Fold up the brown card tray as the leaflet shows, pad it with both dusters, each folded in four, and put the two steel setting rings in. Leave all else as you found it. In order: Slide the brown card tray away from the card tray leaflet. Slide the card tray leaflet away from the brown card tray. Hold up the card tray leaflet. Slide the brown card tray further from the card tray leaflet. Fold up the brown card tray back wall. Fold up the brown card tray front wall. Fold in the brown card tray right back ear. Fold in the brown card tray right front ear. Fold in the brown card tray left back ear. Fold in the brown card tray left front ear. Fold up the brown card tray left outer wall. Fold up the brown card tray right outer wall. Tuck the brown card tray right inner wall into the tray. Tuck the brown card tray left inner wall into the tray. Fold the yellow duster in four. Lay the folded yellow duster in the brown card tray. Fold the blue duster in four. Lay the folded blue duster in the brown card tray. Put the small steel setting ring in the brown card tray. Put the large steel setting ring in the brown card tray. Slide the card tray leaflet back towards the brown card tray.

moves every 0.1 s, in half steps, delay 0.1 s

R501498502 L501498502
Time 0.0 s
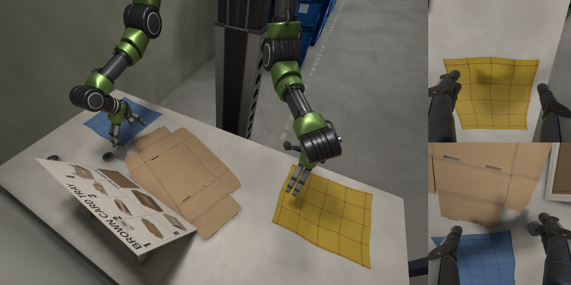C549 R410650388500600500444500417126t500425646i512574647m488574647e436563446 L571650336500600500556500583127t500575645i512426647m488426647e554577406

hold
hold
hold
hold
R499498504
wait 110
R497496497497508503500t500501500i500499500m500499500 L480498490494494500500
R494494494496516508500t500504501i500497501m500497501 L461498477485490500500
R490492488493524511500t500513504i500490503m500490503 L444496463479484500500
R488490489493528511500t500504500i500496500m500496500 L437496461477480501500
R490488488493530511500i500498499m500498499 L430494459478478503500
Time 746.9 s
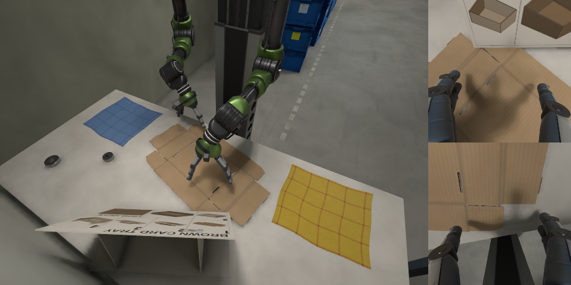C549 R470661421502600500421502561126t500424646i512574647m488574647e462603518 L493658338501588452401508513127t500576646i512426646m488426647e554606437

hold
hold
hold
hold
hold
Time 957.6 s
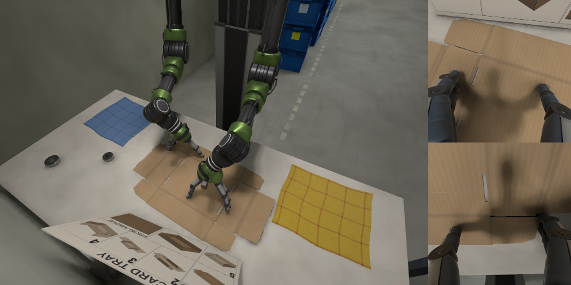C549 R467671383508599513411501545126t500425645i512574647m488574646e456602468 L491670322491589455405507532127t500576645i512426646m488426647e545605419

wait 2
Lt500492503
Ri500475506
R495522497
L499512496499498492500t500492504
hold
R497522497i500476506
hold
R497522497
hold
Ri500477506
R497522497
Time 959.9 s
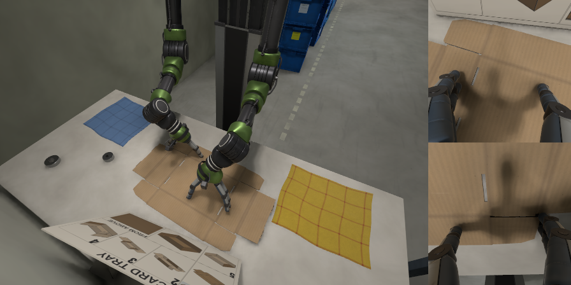C549 R466671383508599513411502545126t500425645i512573647m488574646e456601467 L491670322492589455405507531127t500575645i512426646m488426647e545605419

hold
Ri500479506
hold
R495522497 Lt500493503
hold
hold
Lt500493503
Ri500480506
hold
R495522497
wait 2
R499512503 L499500498
R500504506 L499488498
R501494510 L499480498
R504484511i500481505 L499476498t500496501
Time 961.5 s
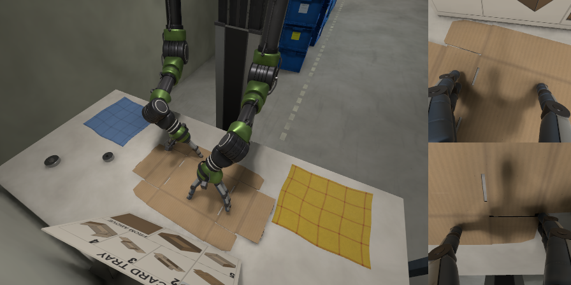C549 R466671383509599512410503544126t500425645i512572648m488574646e456602468 L491669322493589455405509531127t500571648i512426646m488426647e545605420

R502476514495490491500i500483504 L503478501507502496500t500503499
R501470516492484496500i500491502 L507484502515506495500t500506498
R493464519492480501500i500503499 L513488500522510495500t500506498
R485462519491480505500i500515496 L517492501523512495500
R478462522494480506500i500516495 L523494501525512494500
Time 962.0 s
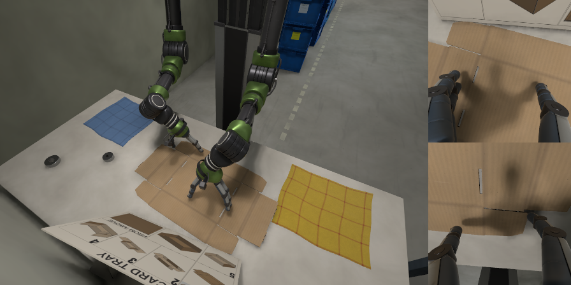C549 R465665385510599509407507535124t500425645i512559651m488574646e456603472 L492666322495593463407509536127t500574646i512426646m488426647e544604415

R472462526494480506500i500512496 L530496501525512492500
R469458529494480506500 L536496501525512492500
R464456532494480506500i500503499 L542496501525512494500
R459454536494482506500 L547496502525512494500
R453454538494482506500 L551496503525512494500
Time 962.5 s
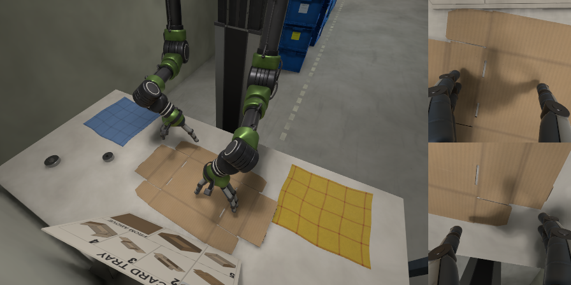C549 R458656391505600504402504520126t500425645i512573647m488574646e456604477 L500665322496598482411505545127t500575646i512426646m488426647e543601406

R449452539494480506500 L553498502525512494500
R449454539494482506500 L554498504523510495500
R465466528495486506500 L539498502517508495500
R482484516
hold
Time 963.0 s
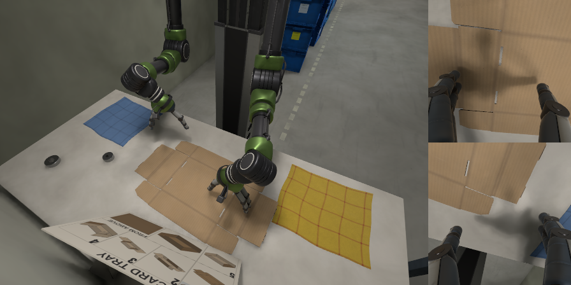C549 R449647397501600500400501508126t500425645i512574647m488574646e456605481 L510665323499600498415500552127t500575646i512426646m488426647e544599399

L501500502500500500500
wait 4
L501500502
hold
L501500502
hold
hold
R499496503498498501500 L490502509
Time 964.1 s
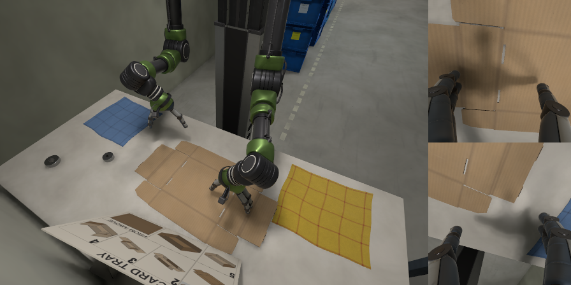C549 R448646398500600500400500507126t500425645i512574647m488574646e456605481 L511665323499600499415500553127t500575646i512426646m488426647e544599398

R500494500494494502500 L481506514
R499490496489490504500 L474508519502498499500
R498488494485484507500 L476508516
R498486492482480508500 L478508515
R499482490478476509500 L481510514
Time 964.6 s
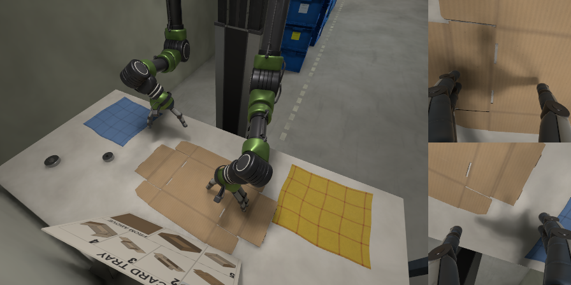C549 R448645396497600493400498500126t500425645i512574647m488574646e456605482 L506667325500600500415500552127t500575646i512426646m488426647e543599399

R498482488476474510500 L487510511
R498482488475472512500 L492510507500500500500
R499482490475470512500 L495510504
R499482490475470512500 L499510503
R498484488476470512500 L501510502
